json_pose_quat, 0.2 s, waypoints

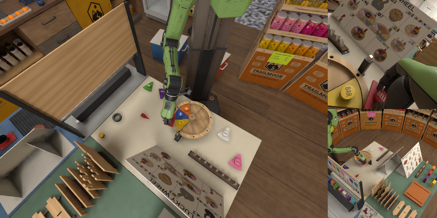R 460 -286 89, 1 0 -100, 93 -37 1, 22, tips 15 28 124, 24 65 125, 6 65 125, -10 41 57. Base. Camera 791 -276 849, -46 -5 -89, 1 100 -6
{"arm": {"position": [0.460, -0.286, 0.089], "rotation": [0.005, 0.829, 0.559, 0.005], "gripper": 0.022, "thumb": [0.015, 0.028, 0.124], "index": [0.024, 0.065, 0.125], "middle": [0.006, 0.065, 0.125], "ring": [-0.010, 0.041, 0.057]}, "base": [0.000, 0.000, 0.000]}

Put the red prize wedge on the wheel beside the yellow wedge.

{"arm": {"position": [0.478, -0.235, 0.096], "rotation": [-0.002, 0.791, 0.612, 0.008], "gripper": 0.007, "thumb": [0.016, 0.043, 0.120], "index": [0.023, 0.058, 0.124], "middle": [0.006, 0.058, 0.123], "ring": [-0.010, 0.042, 0.056]}}
